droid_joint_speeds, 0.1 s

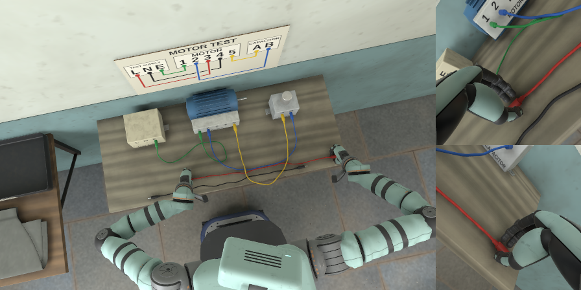R joints 10 97 -48 116 31 -27 81, 361 -445 17, -1 0 -100, 100 1 -1, 17, tips 13 26 104, 18 55 105, 3 55 105. L joints 38 54 -64 127 43 -92 105, 389 154 17, -1 0 -100, -100 7 1, 18, tips 13 -25 104, 18 -56 105, 3 -56 105. Torso joints 279. Base. Camera 196 33 1485, 21 -1 -98, -20 -98 -3

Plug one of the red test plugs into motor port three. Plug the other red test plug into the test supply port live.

[0.00, -0.06, -0.01, -0.05, -0.03, 0.01, -0.01, 0.81, 0.000, 0.026, -0.005, 0.000, -0.011, -0.005, 0.000, 0.000, 0.000, -0.02, -0.04, -0.02, -0.06, -0.05, 0.04, -0.02, 0.82, 0.001, -0.032, -0.007, -0.002, 0.017, -0.005, 0.000, 0.000, 0.000, 0.000, 0.000, 0.000, 0.00]
